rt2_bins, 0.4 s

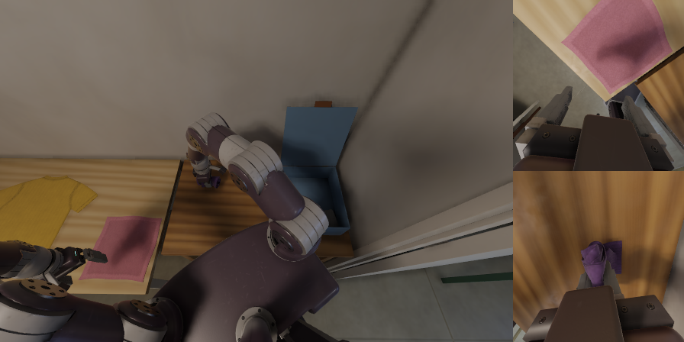R 501 -92 47, 0 0 -100, 85 -52 0, 20. L 349 379 181, 0 -1 -100, 7 -100 1, 94. Base. Head -33 58. Camera 2 -36 871, 44 -29 -85, -54 -84 0

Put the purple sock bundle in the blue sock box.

0 118 124 195 128 128 128 226 128 128 128 128 128 128 0 128 128 128 128 128
